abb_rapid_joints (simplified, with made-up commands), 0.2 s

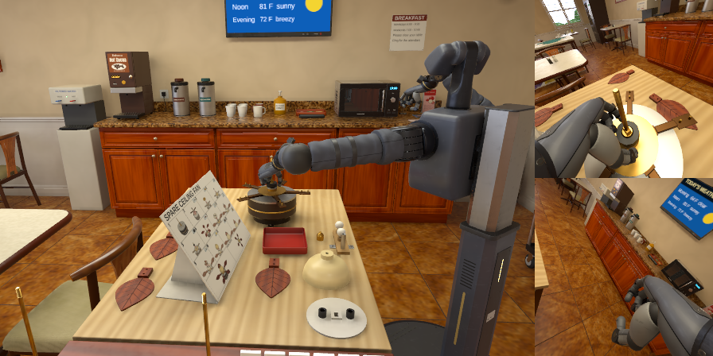R joints 74 71 -36 112 71 -89 32, 520 -369 1174, 17 0 -98, 98 0 17, 16, tips 18 25 107, 17 69 108, 7 44 74, -10 40 66, -22 39 60. L joints 77 70 -90 104 45 -50 99, 605 360 916, 28 -35 -89, -78 -62 0, 34, tips 15 -13 124, 15 -80 125, 7 -44 74, -10 -41 65, -22 -39 59. Torso joints 673. Base. Camera -645 1157 1437, 81 -50 -32, -53 -85 -1
T_ROB_R: MoveAbsJ [73.9,70.6,-36.1,111.7,71.1,-89.4,31.8], v10, fine, tool0;
T_ROB_R: g_MoveTo 16.4;
T_ROB_R: Set_thumb [17.6,25.1,107.0];
T_ROB_R: Set_index [17.2,69.2,107.8];
T_ROB_R: Set_middle [6.6,43.8,73.7];
T_ROB_R: Set_ring [-9.9,40.1,65.8];
T_ROB_R: Set_little [-21.6,39.1,59.5];
T_ROB_L: MoveAbsJ [77.1,70.2,-89.9,103.6,45.5,-49.8,98.8], v10, fine, tool0;
T_ROB_L: g_MoveTo 33.7;
T_ROB_L: Set_thumb [15.2,-13.1,124.4];
T_ROB_L: Set_index [15.4,-79.9,125.2];
T_ROB_L: Set_middle [6.6,-43.7,74.3];
T_ROB_L: Set_ring [-9.9,-40.5,65.1];
T_ROB_L: Set_little [-21.6,-39.3,59.4];
Set_torso [673.3];
Set_base [0.0,0.0,0.0];

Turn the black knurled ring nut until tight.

T_ROB_R: MoveAbsJ [73.8,70.6,-36.1,111.7,71.1,-89.3,31.7], v10, fine, tool0;
T_ROB_R: g_MoveTo 16.5;
T_ROB_R: Set_thumb [17.9,24.4,106.2];
T_ROB_R: Set_index [18.0,69.5,107.6];
T_ROB_R: Set_middle [6.6,43.9,73.3];
T_ROB_R: Set_ring [-9.9,40.1,66.0];
T_ROB_R: Set_little [-21.4,39.1,59.5];
T_ROB_L: MoveAbsJ [75.9,63.5,-88.0,105.9,36.4,-72.1,123.9], v150, fine, tool0;
T_ROB_L: g_MoveTo 34.1;
T_ROB_L: Set_thumb [15.6,-13.2,124.4];
T_ROB_L: Set_index [15.5,-79.2,125.2];
T_ROB_L: Set_middle [6.6,-43.7,74.4];
T_ROB_L: Set_ring [-10.0,-40.2,65.4];
T_ROB_L: Set_little [-20.9,-39.4,58.8];
